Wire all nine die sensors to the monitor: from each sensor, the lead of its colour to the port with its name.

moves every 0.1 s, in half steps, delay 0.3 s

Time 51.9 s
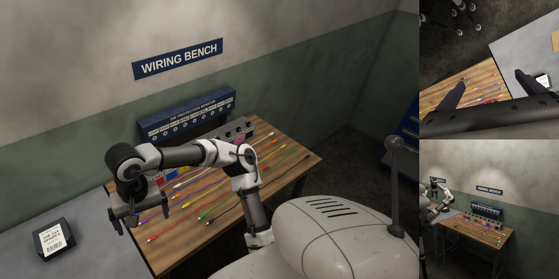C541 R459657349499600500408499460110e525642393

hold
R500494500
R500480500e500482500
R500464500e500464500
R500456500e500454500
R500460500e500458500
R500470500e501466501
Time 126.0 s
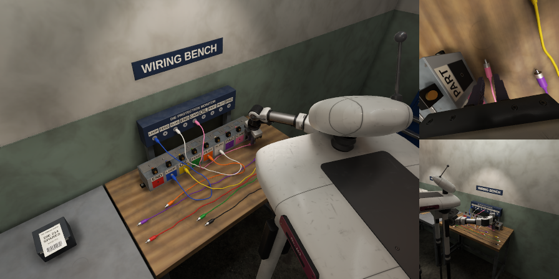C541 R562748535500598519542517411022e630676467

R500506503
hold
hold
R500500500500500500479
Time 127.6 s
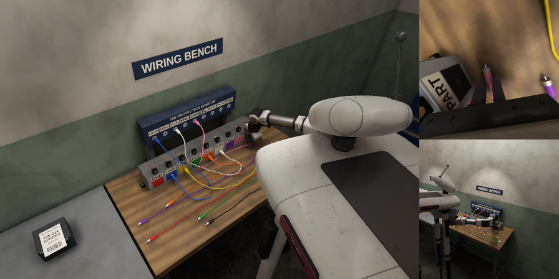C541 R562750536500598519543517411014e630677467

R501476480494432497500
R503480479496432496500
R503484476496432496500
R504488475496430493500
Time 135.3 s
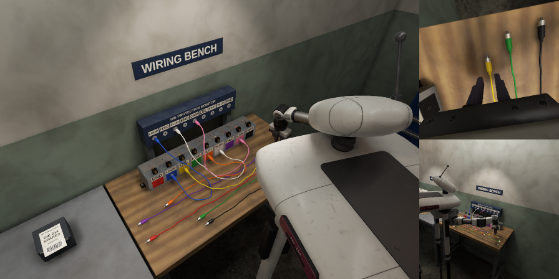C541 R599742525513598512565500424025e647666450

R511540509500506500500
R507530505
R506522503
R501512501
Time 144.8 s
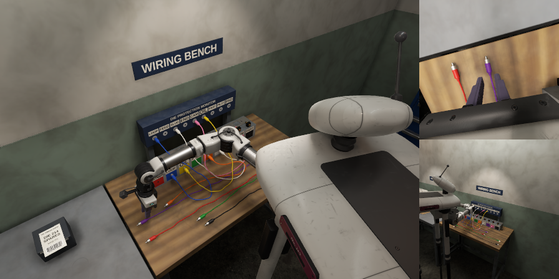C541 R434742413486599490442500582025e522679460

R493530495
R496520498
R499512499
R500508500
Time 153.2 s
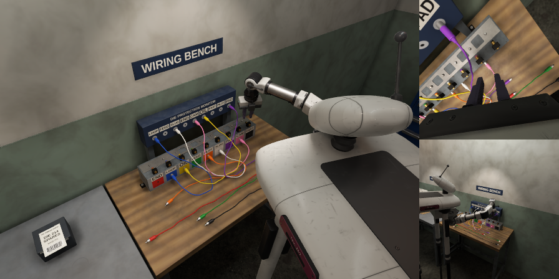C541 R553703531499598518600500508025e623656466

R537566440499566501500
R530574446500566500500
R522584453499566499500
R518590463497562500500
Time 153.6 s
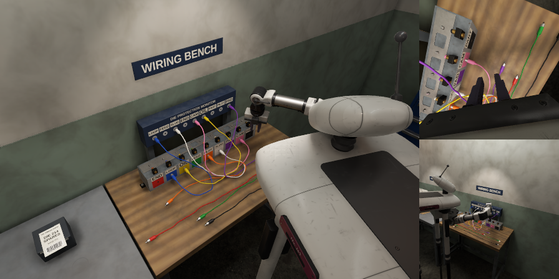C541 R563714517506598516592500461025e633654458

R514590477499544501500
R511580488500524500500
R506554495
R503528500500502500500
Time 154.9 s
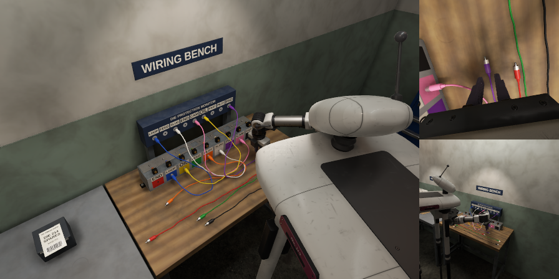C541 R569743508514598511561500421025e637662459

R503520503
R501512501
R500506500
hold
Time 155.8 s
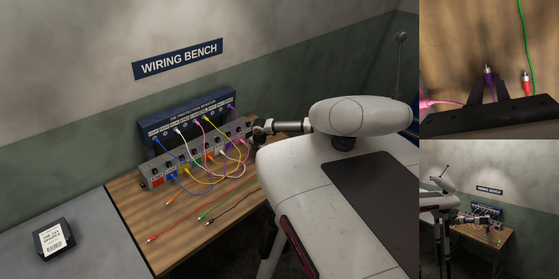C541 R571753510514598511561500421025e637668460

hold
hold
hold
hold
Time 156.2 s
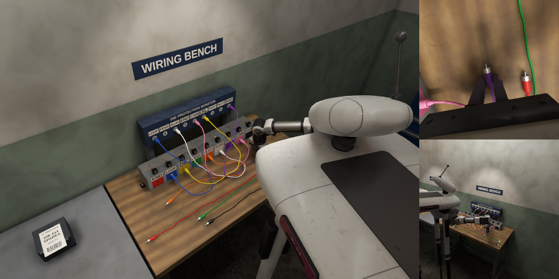C541 R571753510514598511561500421015e637668460

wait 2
R499480499
R497456497500496500500
R497426497500478500500
R497410497500456500500e513462475
R496406498500440500500e519466470
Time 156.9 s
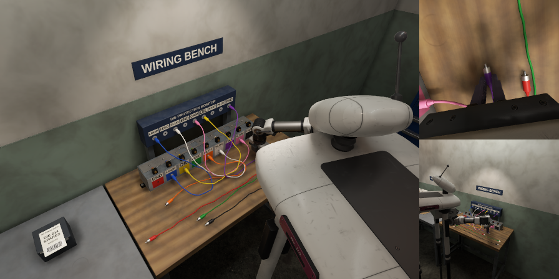C541 R571752510514598511561500421014e637667460

R493414495500432500500e520476471
R478428485500430500500e511478479
R459444470500430500500e505488490
R443470460500428500500e497500503
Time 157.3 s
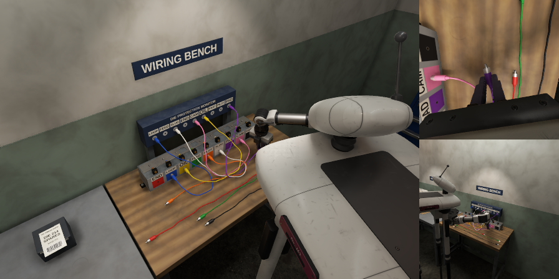C541 R570735509510598514580500440014e640660455

R436496456500428500500
R437528466499428501500
R443550481499428501500
R457568503499430501500
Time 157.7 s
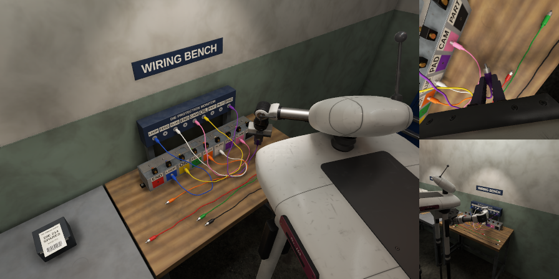C541 R563723504502598518599500486014e641657453

R466574522500432500500
R465570542501450501500
R460558552501470501500
R468536542
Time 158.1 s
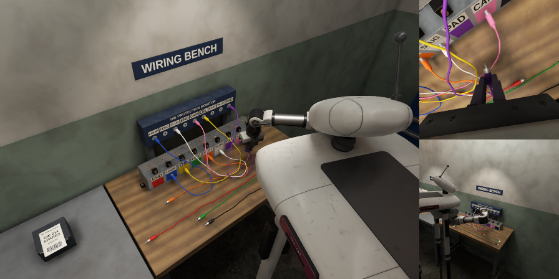C541 R551732500494599516593500537014e638665458

R480516526500496500500
hold
R500500503
hold
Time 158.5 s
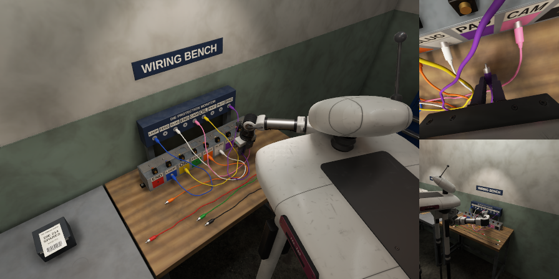C541 R544744509490599514581500559014e632674465

hold
R491500517
R480502532
R472502538
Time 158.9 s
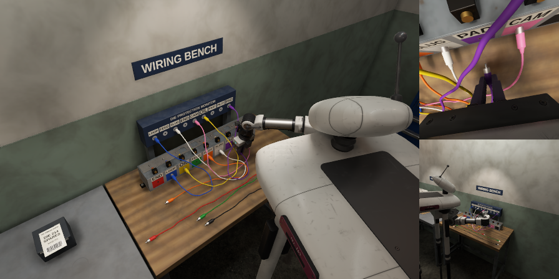C541 R543744510490599514580500560014e631674466

R475502536503500500500
R480500529
R483500520
R486500518
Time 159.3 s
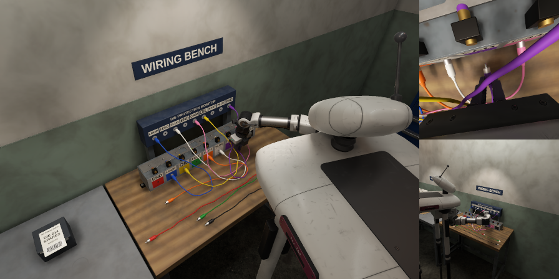C541 R539745516490599513580500560014e627675469

R486500518
R486498521
R485498525
R485500525
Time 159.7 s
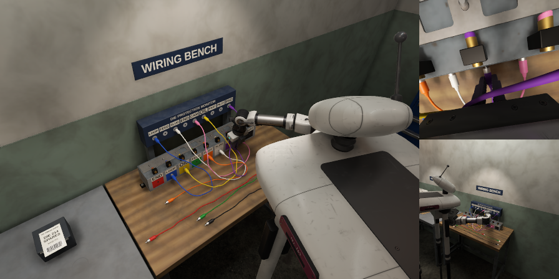C541 R536745520490598514580500560014e622676471

hold
R497500508
R501500501
R503498500
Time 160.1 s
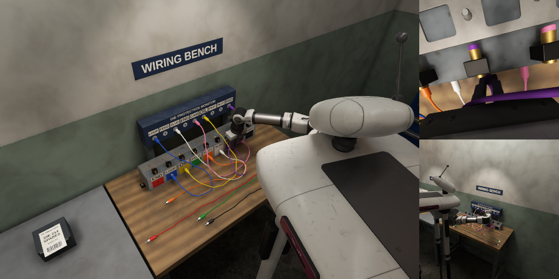C541 R534745522491599512580500560014e619676473

R503498500
hold
hold
R503498500500500500511
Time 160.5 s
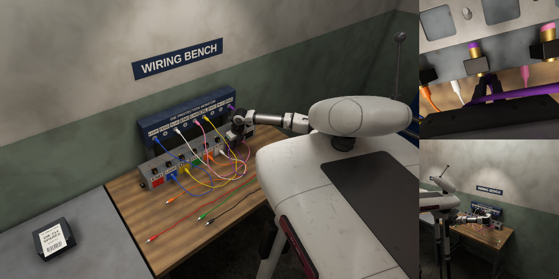C541 R534745522490599514580500560014e620676473

hold
hold
R500498500
R502490496
R508474488
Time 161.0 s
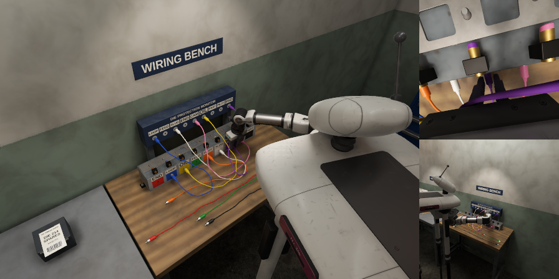C541 R535745522490598514580500560025e620676473

R524450467500496500500
R544430441500490500500
R562426417500476500500
R572438398500458500500
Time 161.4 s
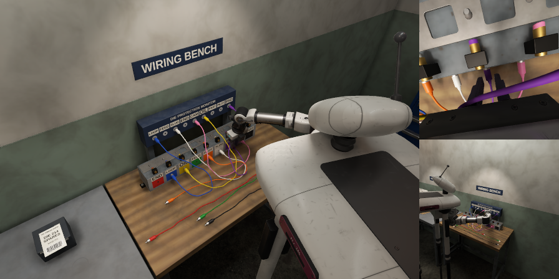C541 R536741520490598514580500560025e621675472

R556458383499444501500
R525474370497438500500e561506448
R487488363499436499500
R456498365499434499500
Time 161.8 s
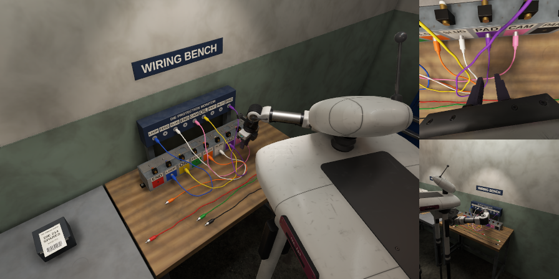C541 R548727502487598512565499576025e636667461

R435506371497434500500
R422510377497434500500
R413514382499436501500
R408514386500436500500
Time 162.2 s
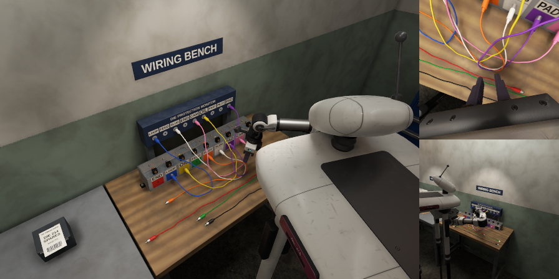C541 R544725475483598505526499597025e643668454

R408516389500436500500
R408520392497436500500
R408526392497438500500
R408530395499444501500
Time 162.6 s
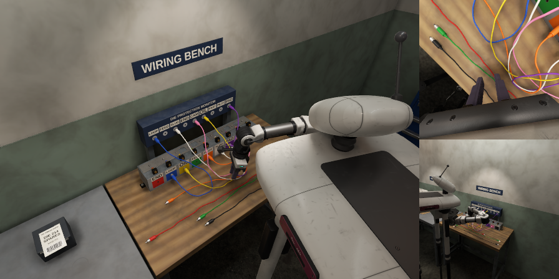C541 R526728451483599497480499598025e628668467

R416538404499456501500
R430544423499474501500
R452542446
R475532472501498501500
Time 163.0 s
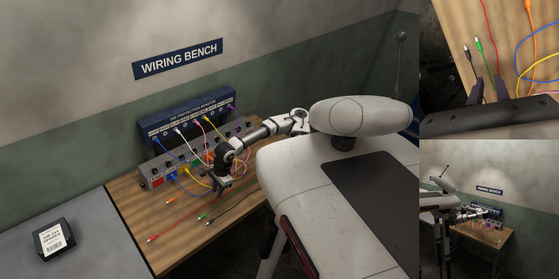C541 R507734429486599490441500581025e597669479

R492518491
hold
R500502500
hold
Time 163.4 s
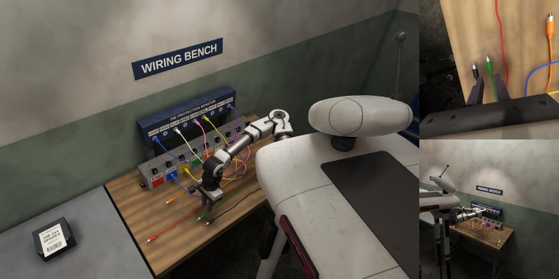C541 R498741419487599489435500576025e577672481

R500500500
R494510500
R486528496500502500500
R481540493
R483540493500502500500
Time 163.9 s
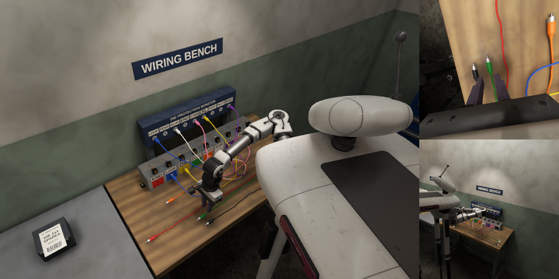C541 R498742419487599489435500576025e576673481

R490534495
R496526496
R499516499
R497508500
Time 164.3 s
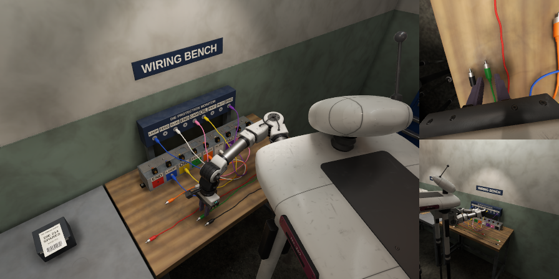C541 R495749418487599489436500577025e571676481

R500504500500500500476
R500504500
hold
hold
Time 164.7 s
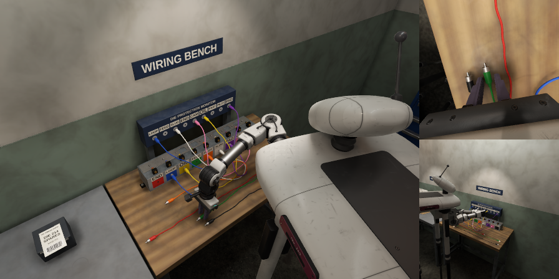C541 R494753418487599489436500577025e570678481

hold
hold
hold
hold
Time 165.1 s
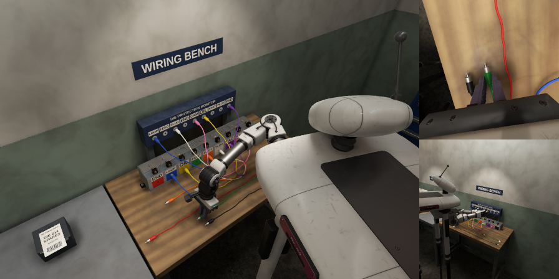C541 R494753418487599489436500577014e570678481

R501480501e506498500
R504456504500502500500
R505420514500514500500
R507390523500530500500
R510376534500548500500
R509380546500562500500
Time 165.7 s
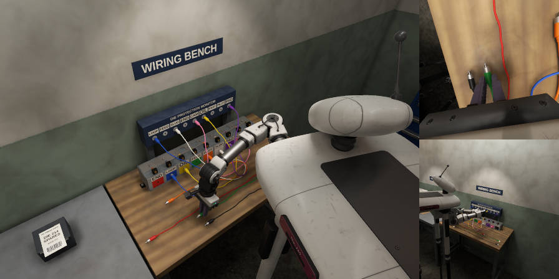C541 R495747419487599489437500578014e571677481

R511394566500570500500
R513410583499572499500
R517436603499572499500
R519462617501570499500
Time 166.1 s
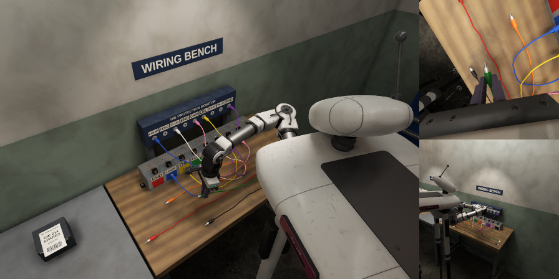C541 R496722426483598495469500595014e580664479

R520490624501570499500
R521516621500570500500
R517552603500570500500
R511584578501568499500e507518505
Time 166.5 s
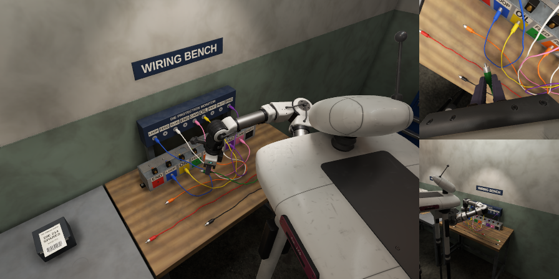C541 R500711448483598503519500598014e594655476

R503612548501564499500e482530513
R493622528503558500500e466538519
R480606529501538501500e458538519
R470580535501518501500e459540518
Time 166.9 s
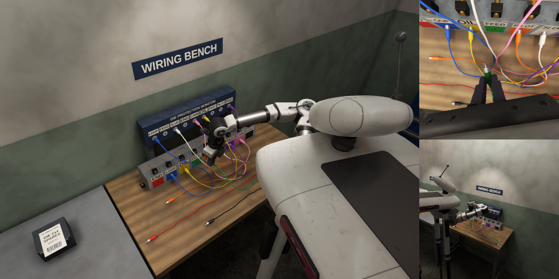C541 R504723468487599510564500577014e600655475

R473548533500506500500
R483522520
R492504510
hold
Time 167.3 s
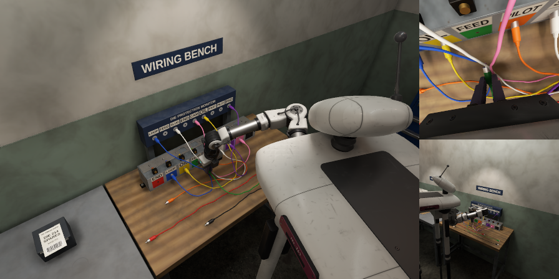C541 R499743475490598514580500559014e593663478

R499500499
hold
hold
hold
R488502514
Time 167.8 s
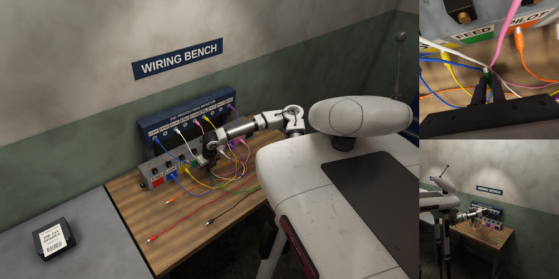C541 R498744477490599514581500559014e591665479

R476502527501500501500
R470504535
R474502534
R479500527
R483498520
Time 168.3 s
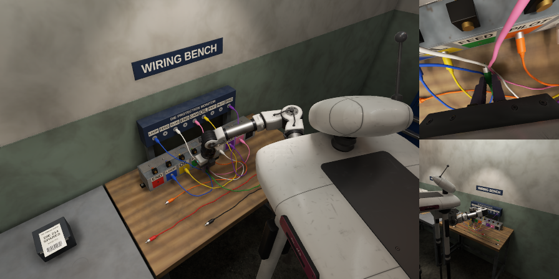C541 R496745479490598514580500559014e589666480

R486500518
R486500518
R485500519
R482500525
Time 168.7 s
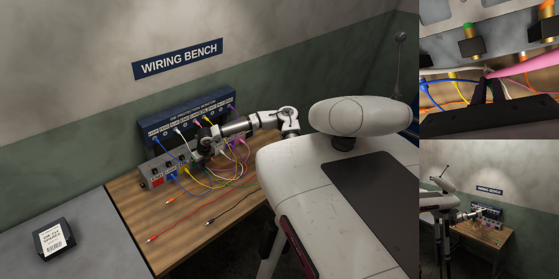C541 R491745485489598514580500559014e585668480

R482500525
hold
R494500508
R500500500
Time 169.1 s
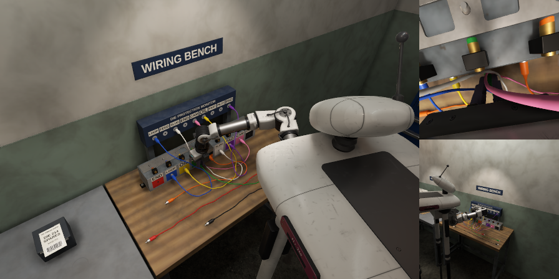C541 R489745487491599513581500559014e583668480

R501500499
hold
hold
hold
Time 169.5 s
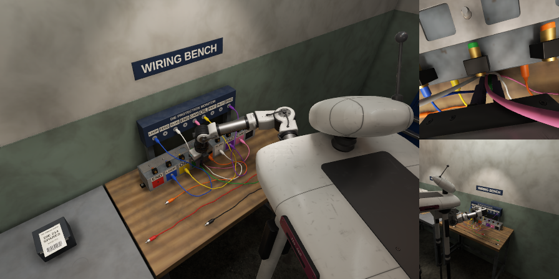C541 R489745488490599513580500559014e583668480

hold
R500500497
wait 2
R501498499500500500511
hold
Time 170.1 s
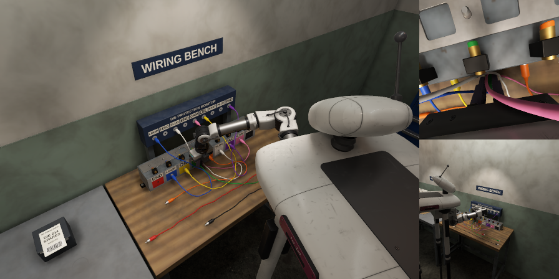C541 R489745488489598514581500559014e583668480

hold
hold
R501500499
hold
R502492496
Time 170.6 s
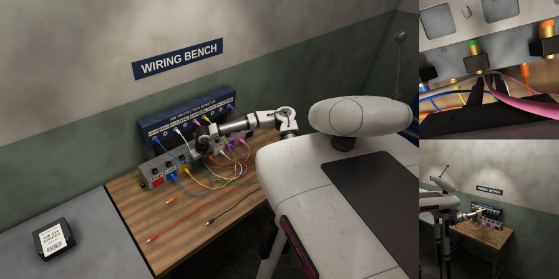C541 R489745488489598515581500559025e584668480

R509474489
R520444474500494500500
R535414455500484500500
R546398437500468500500
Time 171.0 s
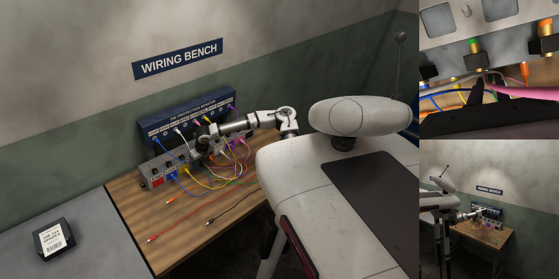C541 R489743487489598514581500559025e584668480

R554400425500448500500
R540410413500434500500
R511422401499428499500
R473442395499428499500
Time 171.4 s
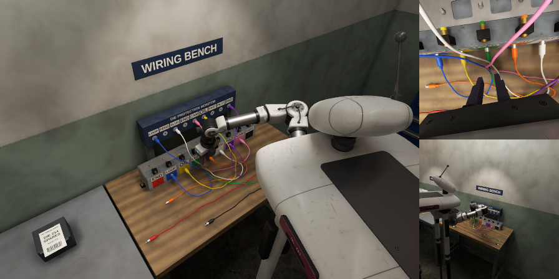C541 R497726477487598513570500571025e592659477

R435464397499428499500
R407484406499426499500
R393500414499426499500
R391518426500428500500
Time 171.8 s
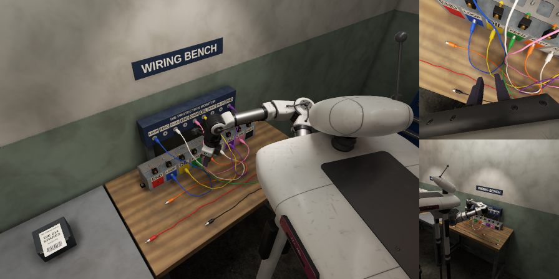C541 R497711457482598505527500596025e597654475

R394538442499432501500
R409566471499434501500
R433596504499436501500
R456612520501448501500
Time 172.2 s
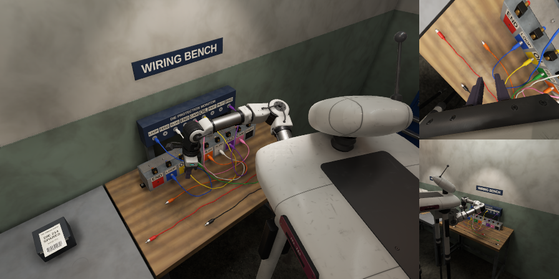C541 R475712440483599496476500597025e571657477

R472610520500468503500
R484584512501486501500
R491552505500496500500
R497524500
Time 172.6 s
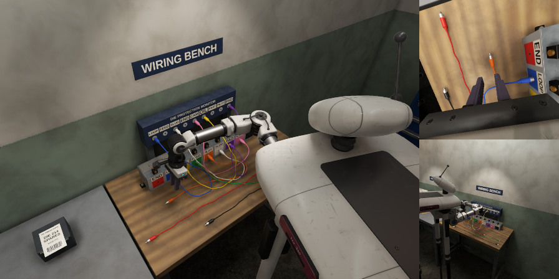C541 R462732440487599490439500579025e555671477

hold
hold
hold
hold
